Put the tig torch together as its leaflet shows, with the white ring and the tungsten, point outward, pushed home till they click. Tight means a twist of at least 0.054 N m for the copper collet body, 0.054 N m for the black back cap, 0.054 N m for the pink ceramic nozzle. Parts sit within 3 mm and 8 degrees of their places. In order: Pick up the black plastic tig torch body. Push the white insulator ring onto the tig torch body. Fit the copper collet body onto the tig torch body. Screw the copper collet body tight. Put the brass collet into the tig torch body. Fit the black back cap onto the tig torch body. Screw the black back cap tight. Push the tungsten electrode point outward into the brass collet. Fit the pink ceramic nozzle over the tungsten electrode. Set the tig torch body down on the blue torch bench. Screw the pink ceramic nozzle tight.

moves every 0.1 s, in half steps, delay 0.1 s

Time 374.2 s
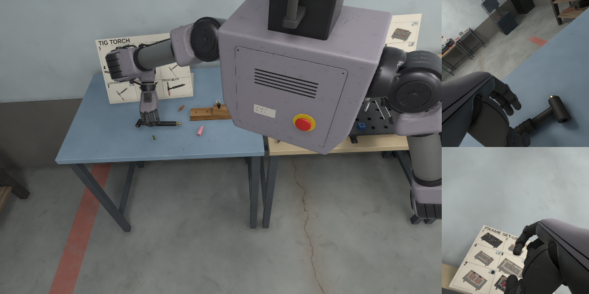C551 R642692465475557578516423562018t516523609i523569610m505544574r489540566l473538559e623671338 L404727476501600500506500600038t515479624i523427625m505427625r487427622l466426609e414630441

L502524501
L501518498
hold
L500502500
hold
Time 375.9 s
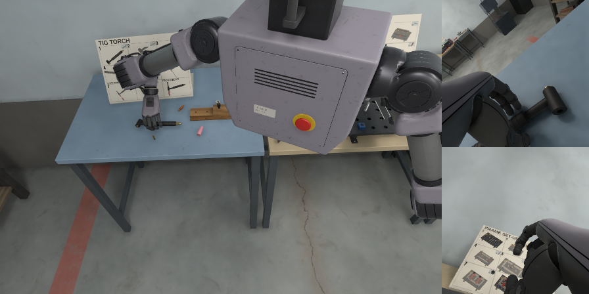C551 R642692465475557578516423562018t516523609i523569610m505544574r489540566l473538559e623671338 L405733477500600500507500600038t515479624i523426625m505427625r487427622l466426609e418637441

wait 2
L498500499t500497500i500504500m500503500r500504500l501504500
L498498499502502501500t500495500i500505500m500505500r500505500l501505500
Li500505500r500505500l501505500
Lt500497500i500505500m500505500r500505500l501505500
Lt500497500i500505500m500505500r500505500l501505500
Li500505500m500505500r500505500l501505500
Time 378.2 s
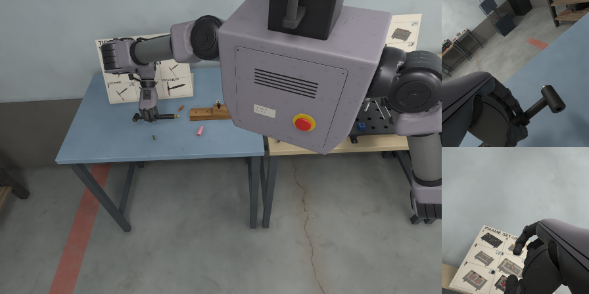C551 R642692465475557578516423562018t516523609i523569610m505544574r489540566l473538559e623671338 L404721476499600501508499600015t516469624i522440625m505440625r488441622l470445609e412623442

hold
hold
hold
B500500505
B500500513
B500500521
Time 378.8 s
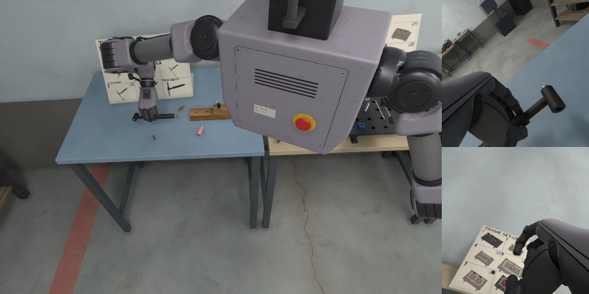C551 R642692465474557578516423562018t516523609i523569610m505544574r489540566l473538559e623671338 L404721476500600501507499600015t516469624i522440625m505440625r488441622l470445609e411622442

B500500530
B500500538
B500500546
B500500553
B500500560
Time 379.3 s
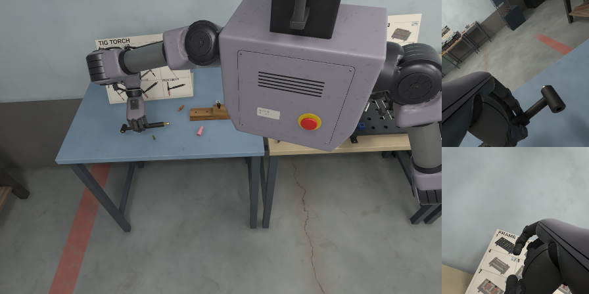C551 R630692478465557574508423563018t516523609i523569610m505544574r489540566l473538559e628671350 L393721458500600501494499600015t516469624i522440625m505440625r488442622l470445609e405622426

B500500565
B500500570
B500500575
Lt504461481r500505498 B500500576
B500499580
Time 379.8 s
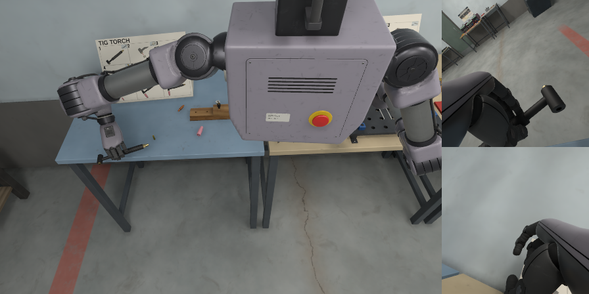C551 R602692499447557563492423563018t516523609i523569610m505544574r489540566l473538559e632672375 L377721420500600501469499595015t516469624i522440625m505440625r488442622l470445609e397622391

B500499581
B500500581
B500500580
B500500576
B501500575
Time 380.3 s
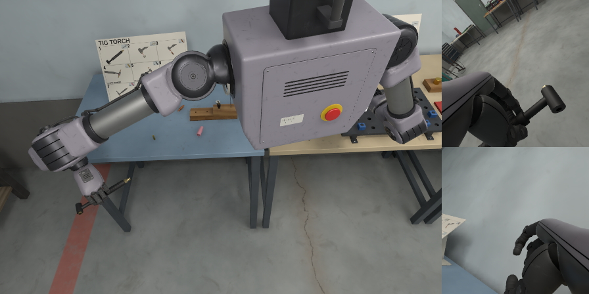C551 R562692514431557544473423558018t516523609i523569610m505544574r489540566l473538559e629672405 L372721370499600501442499581015t516469624i522440625m505440625r488441622l470445609e400622349

B501500570
B500500565
L500500500498500499500 B500500560
B500500553
B500500546
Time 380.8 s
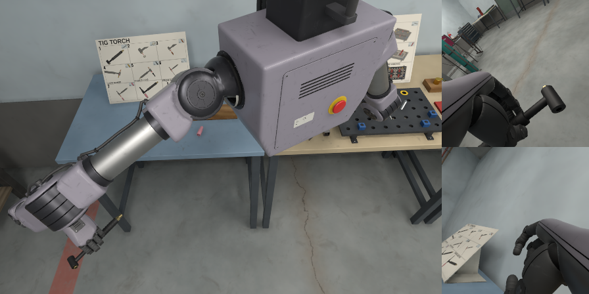C551 R526692517422557524459423549018t516523609i523569610m505544574r489540566l473538559e619672429 L380721328500600500423500563015t516469624i522440625m505440625r488441622l470445609e413623315

B500500537
L500498500 B500500530
B500500522
B500500512
hold
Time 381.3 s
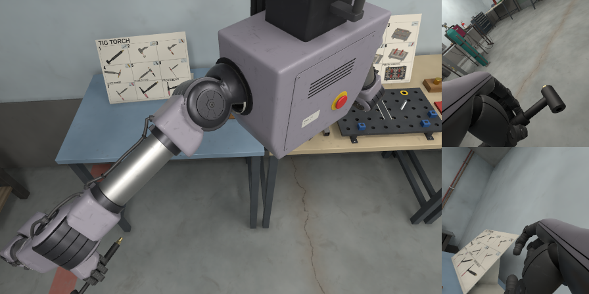C551 R507692514419557513452423543018t516523609i523569610m505544574r489540566l473538559e612671440 L389721308500600500415500552015t516469624i522440625m505440625r488441622l470445609e423623299

hold
R491506499503496499500 L503502524510500499500
R481510497504490501500 L506506549523498501500
R473510494506486502500 L505504568532498502500
R469508492508484503500 L506502581538496501500
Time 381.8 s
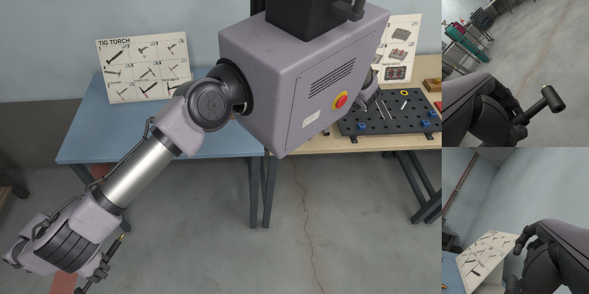C551 R505694514419557511451422539018t516523609i523569610m505544574r489540566l473538559e609672441 L390722312500600508414496551015t516469624i522440625m505440625r488441622l470445609e423622298

R467506488512484500500 L508496594543494500500
R468504486518482498500 L509492609549492501500
R473502487523484494500 L506482614553486504500
R477504487527484492500 L504474618553482504500
R479502484531484489500 L498464616553478504500
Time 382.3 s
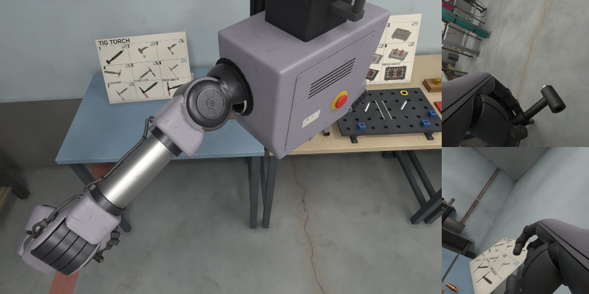C551 R496695511418557507445419520018t516523609i523569610m505544574r489540566l473538559e600676443 L392720341496588547411475538015t516469624i522440625m505440625r488441622l470445609e423621297

R483502486532486488500 L492458614553472504500
R488502490533486486500 L484452612553462504500
R493504493534488484500 L477450607551454503500
R495504497535490483500 L473452599548444500500t503461481
R497502498534490482500 L474456591544438498500
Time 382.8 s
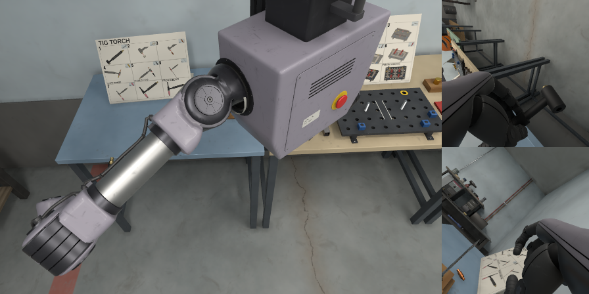C551 R492696508424563515435425487018t516523609i523569610m505544574r489540566l473538559e594677443 L389707373473558577407464495015t516469624i522440625m505440625r488441622l470445609e423617296

R499502502534490482500 L481464583537434491500
R502500504534492482500 L494466582533432486500
R506500509534494482500 L512454591532438485500
R507500512534494482500 L525440600531446482500
R507498514533496479500 L528424602530456484500
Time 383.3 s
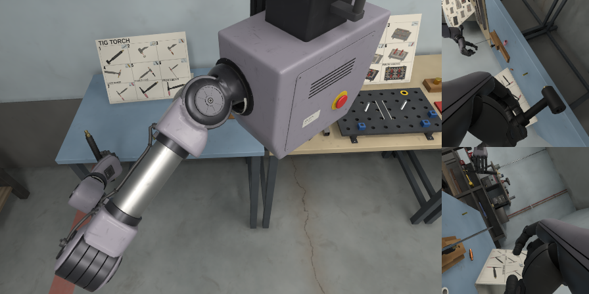C551 R493697509434569531426447460018t516523609i523569610m505544574r489540566l473538559e590679442 L384695396433537564427484433015t515469624i522440625m505440625r488441622l470445609e434630292

R510498518532496478500 L527412597530464484500
R508500520532496478500 L522412594531466475500
R508504524531498475500 L523422596531466463500
R506512528526498472500 L528458600527478451500
R497524527518498469500 L537494604524494442500
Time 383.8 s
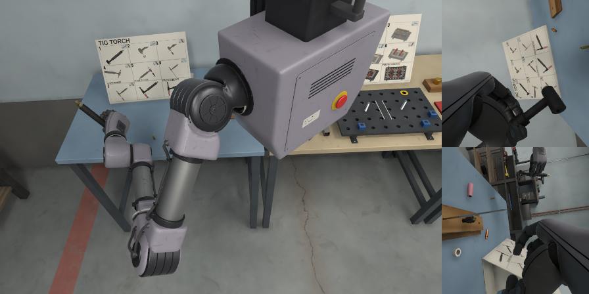C551 R496697515448569550419479445018t516523609i523569610m505544574r489540566l473538559e584680441 L390674422421541547458520412015t515469624i522440625m505440625r488441622l470445609e455664308

R480538516505498474500 L547516603520510444500
R467546502492498483500 L555526601517520449500
R462546492483498489500 L560526597516524453500
R460542488481498492500 L566524596519528457500
R462534485482496495500 L568514593521530461500
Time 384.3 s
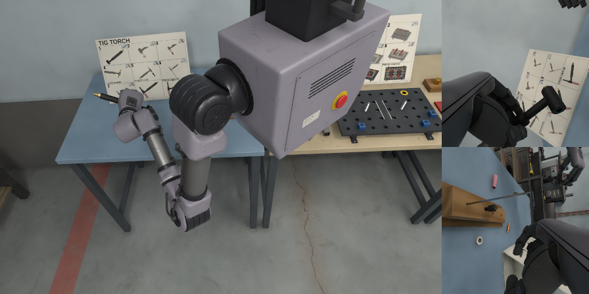C551 R491708518461578550419496442018t516523609i523569610m505544574r489540566l473538559e567680442 L406678452454564561470554421015t515469624i522440625m505440625r488441622l470445609e467680342

R466530480483496496500 L571502588523530462500
R469526482486496496500 L575486586524530463500
R474524485488496497500 L572476579525528466500
R482524488491496499500 L567466568524526470500
R487522491494498498500 L562462558524524475500
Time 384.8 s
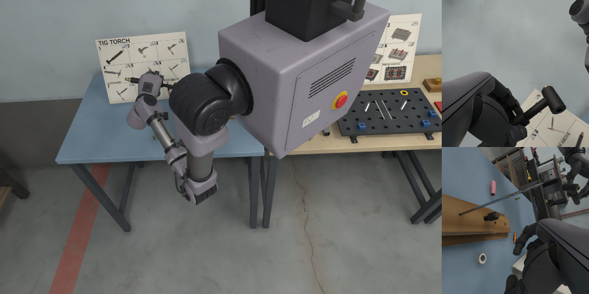C551 R482717513463586536421491440018t516523609i523569610m505544574r489540566l473538559e557678443 L428676477496557582474579444015t515469624i522440625m505440625r488441622l470445609e471682363

R492522494 L550464545520520480500
R497522498 L537470534515516484500
R500518500 L530476524513512487500
R502514501 L526476519512510489500
R502510501 L514484512
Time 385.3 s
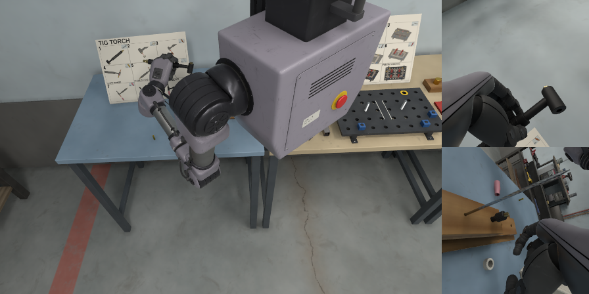C551 R480723512463587533421490440018t516523609i523569610m505544574r489540566l473538559e555678444 L443665490520540590481591464015t515469624i522440625m505440625r488441622l470445609e473680374

hold
L498502499
hold
R500498500
hold
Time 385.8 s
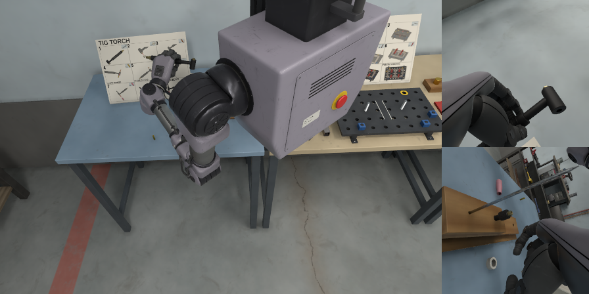C551 R480724512463587533421490440018t516523609i523569610m505544574r489540566l473538559e555678444 L445663491523536590483593467015t515469624i522440625m505440625r488441622l470445609e473680376

hold
L498502499
hold
Lt505461481
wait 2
R498508499
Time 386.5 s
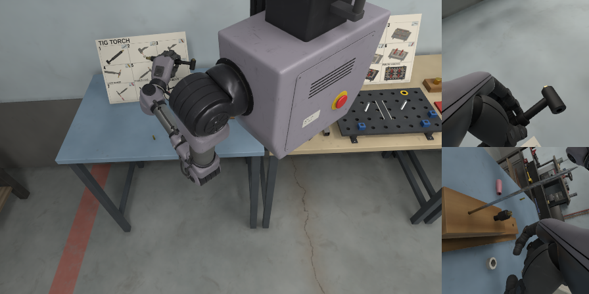C551 R480724512463587534421490440018t516523609i523569610m505544574r489540566l473538559e555678444 L445663491523537590483593467015t515469624i522440625m505440625r488441622l470445609e473680376

R495516497
R493522496
R493528496
R495530497
R497528498
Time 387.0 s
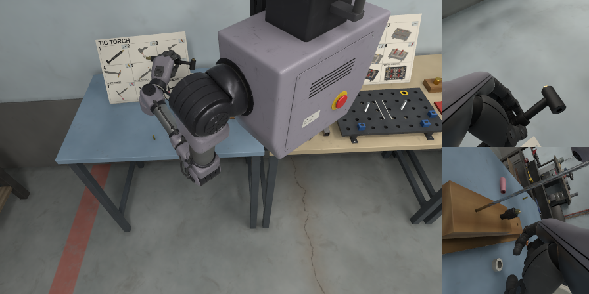C551 R479729511463587533421490440018t516523609i523569610m505544574r489540566l473538559e554677444 L445663491523537590483593467015t515469624i522440625m505440625r488441622l470445609e473680376

R498522499
R498520499
R500514500
R500510500
hold
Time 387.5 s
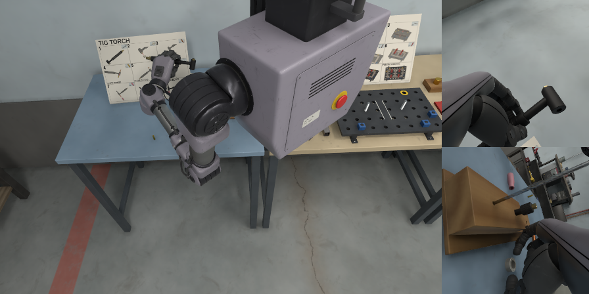C551 R478735511463587533421490440018t516523609i523569610m505544574r489540566l473538559e553677444 L445663491523537590483593467015t515469624i522440625m505440625r488441622l470445609e473680376

R501504498
hold
hold
hold
hold
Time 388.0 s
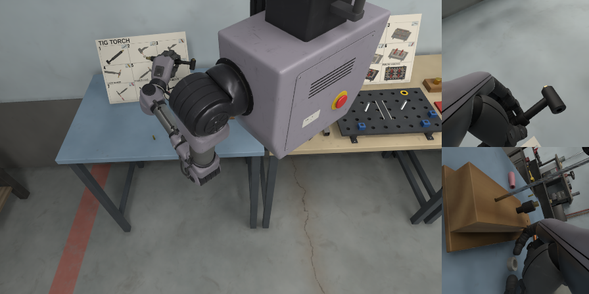C551 R478735511463587533421489440018t516523609i523569610m505544574r489540566l473538559e553677445 L445663491523537590483593467015t515469624i522440625m505440625r488441622l470445609e473680376

hold
hold
R501502498
hold
hold
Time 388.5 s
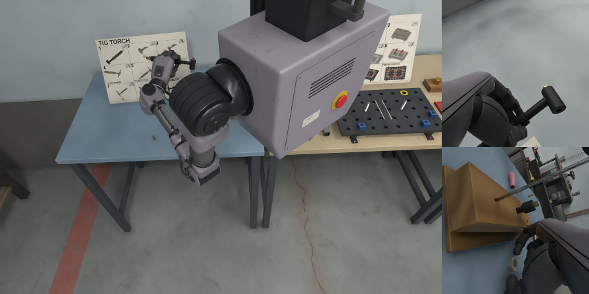C551 R478736511463587533421489440018t516523608i523569610m505544574r489540566l473538559e553677444 L445663491523537590483593467015t515469624i522440625m505440625r488441622l470445609e473680376

hold
hold
hold
Rt500504500i500497500
Rt500505500i500495500
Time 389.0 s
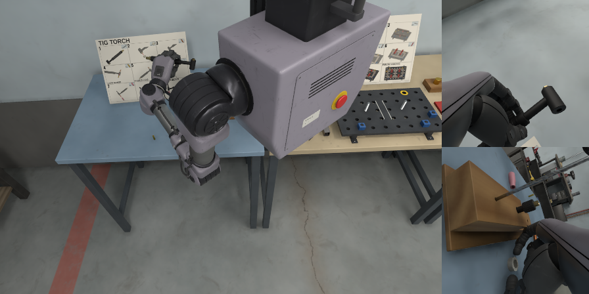C551 R478736511463587533421490440018t516523608i523569610m505544574r489540566l473538559e553677444 L445663491523537590483593467015t515469624i522440625m505440625r488441622l470445609e473680376

hold
Ri500495500
Ri500495500
Rt500501500i500495500
R499502502t500502500i500495500
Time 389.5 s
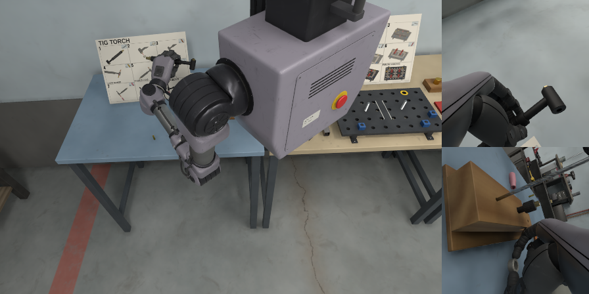C551 R478736511463587533421490440009t516529608i522561610m505544574r489540566l473538559e553677444 L445663491523537590483593467015t515469624i522440625m505440625r488441622l470445609e473680376

Rt500504500i500495500
Rt500501499i500499499
Rt501503498i500497498m500500498r500500498l500500499
Rt501506497i499495497m500500497r500500497l500500497
Rt501504499i500497499m500500497 L500498500
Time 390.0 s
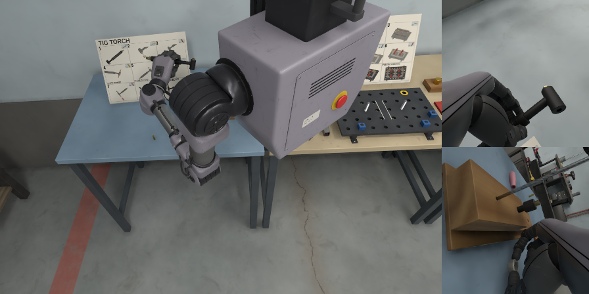C551 R478736511463587533421490440007t515530608i522559609m505544573r489540565l473538559e553677445 L445663491523537590483593467015t515469624i522440625m505440625r488441622l470445609e473680376

Rt501501500i500499500m500500497r500500497
Rm500500497r500500497l500500498
Rm500500497l500500498
R500502500t501504499i500497499m500500497r500501498l500501498
hold
Ri500496499r500501499l500501499
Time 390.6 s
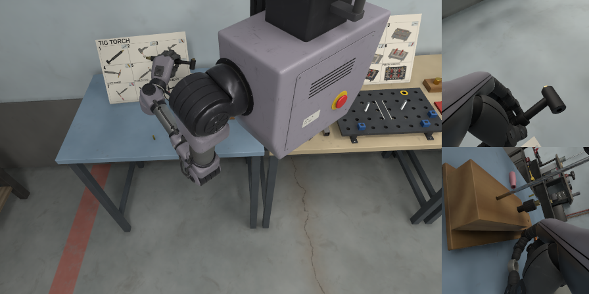C551 R478736511463587534421490440007t515530608i522559609m505544567r489541560l473538555e553677445 L445663491523537590483593467015t515469624i522440625m505440625r488441622l470445609e473680376

Rt501504499r500501499l500501499
Rt501505498i500495498m500501498r500501498l500501498
Rt501506498r500501498
Ri500494498m500501497r500501498l500501498
Rt501507498r500501498
L500500500
Rm500500499
